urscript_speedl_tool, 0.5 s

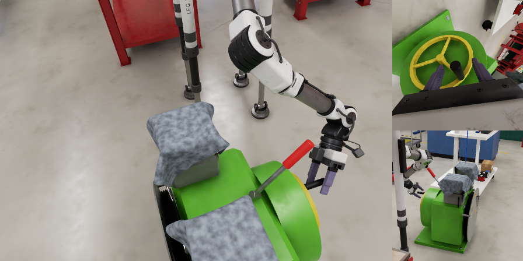R 286 809 457, -35 68 -64, 23 -60 -76, 66. Camera 1159, -8 75 66, 99 11 0

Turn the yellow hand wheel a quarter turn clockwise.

speedl(in_tool([0.000, 0.001, 0.000, 0.00, 0.00, 0.00]), a=5)
rq_move(206)
